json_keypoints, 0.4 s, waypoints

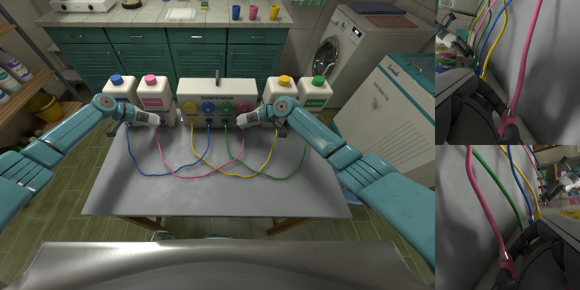R 582 -102 40, 54 8 -84, -15 99 0, 3, tips 18 34 106, 19 57 107, 7 46 62. L 583 245 41, 54 -10 -84, 17 99 -1, 3, tips 18 -33 106, 18 -57 108, 6 -45 62. Base. Head 0 56. Camera 113 0 579, 56 0 -83, 0 -100 0
{"right": {"points": [516.7, -112.6, 140.5, 583.2, -113.8, 40.0, 579.8, -91.2, 40.1], "thumb": [18.4, 33.6, 105.9], "index": [19.1, 57.5, 107.5], "middle": [6.8, 45.6, 62.3]}, "left": {"points": [517.9, 257.0, 141.3, 584.4, 256.4, 40.8, 580.7, 234.1, 41.0], "thumb": [18.5, -33.5, 106.2], "index": [18.4, -57.2, 108.1], "middle": [6.1, -45.0, 62.0]}, "base": [0.0, 0.0, 0.000], "head": [0.000, 0.977]}

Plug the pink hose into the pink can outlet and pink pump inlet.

{"right": {"points": [526.5, -112.9, 141.0, 593.8, -112.7, 41.2, 590.7, -92.9, 41.2], "thumb": [19.6, 55.8, 91.7], "index": [24.1, 34.5, 88.5], "middle": [6.8, 45.6, 62.5]}, "left": {"points": [527.7, 257.7, 142.1, 594.9, 255.8, 42.2, 591.5, 236.1, 42.3], "thumb": [19.8, -57.7, 91.0], "index": [24.5, -33.3, 89.1], "middle": [6.1, -45.0, 62.1]}}
